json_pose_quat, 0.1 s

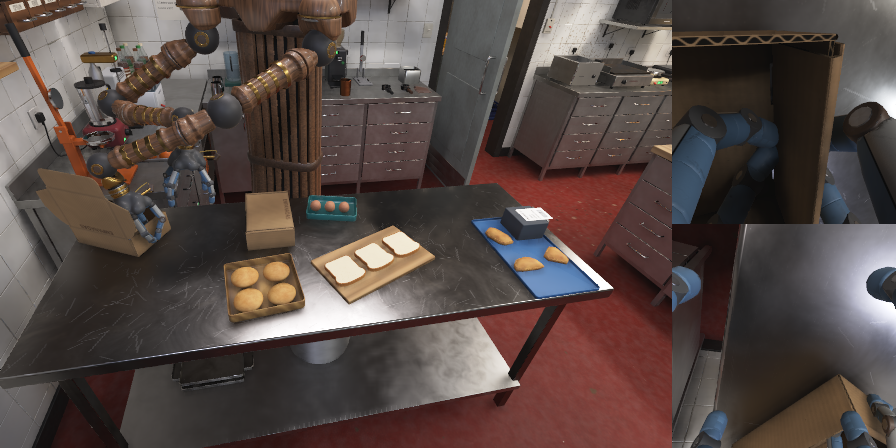R 470 -161 967, 21 -1 -98, 98 -4 21, 176, tips 0 -98 179, 98 0 179, 0 97 179, -97 0 179. L 691 -173 910, 2 37 -93, -68 68 26, 13, tips 0 16 173, 16 -2 172, 3 -16 172, -13 3 172. Base. Camera 1481 673 1723, -78 -19 -59, -26 96 4
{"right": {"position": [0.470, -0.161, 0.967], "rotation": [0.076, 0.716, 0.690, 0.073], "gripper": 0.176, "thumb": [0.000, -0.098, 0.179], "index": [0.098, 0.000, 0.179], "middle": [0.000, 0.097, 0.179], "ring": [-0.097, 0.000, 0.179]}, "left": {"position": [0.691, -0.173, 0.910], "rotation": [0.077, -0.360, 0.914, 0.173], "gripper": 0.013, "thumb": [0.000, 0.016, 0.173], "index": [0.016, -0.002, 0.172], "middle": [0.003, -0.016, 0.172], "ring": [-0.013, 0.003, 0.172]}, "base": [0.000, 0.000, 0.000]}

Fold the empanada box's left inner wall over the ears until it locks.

{"right": {"middle": [0.000, 0.098, 0.179], "ring": [-0.098, 0.000, 0.179]}, "left": {"position": [0.691, -0.172, 0.910], "rotation": [0.077, -0.359, 0.913, 0.175], "gripper": 0.000, "thumb": [0.001, 0.004, 0.165], "index": [-0.003, 0.008, 0.159], "middle": [-0.003, 0.000, 0.161], "ring": [0.005, -0.007, 0.160]}}
